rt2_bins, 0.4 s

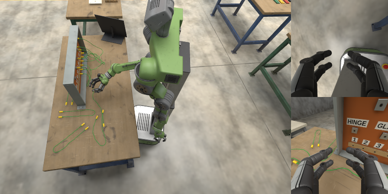R 496 64 1003, 66 59 -46, 67 -75 0, 34, tips 18 -25 147, 18 25 146, -18 25 146, -18 -25 146. L -147 274 571, -27 11 -96, 96 1 -27, 40, tips 18 28 147, 18 -28 147, -18 -28 147, -18 28 147. Base. Camera 79 709 2112, -1 -50 -87, -99 -12 8

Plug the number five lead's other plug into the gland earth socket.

0 89 206 101 135 121 212 187 128 128 128 128 128 128 128 128 128 128 128 128 128 128 128 128 128 128 173 128 128 128 128 128 128 128 128 128 128 128 128 128 128 128
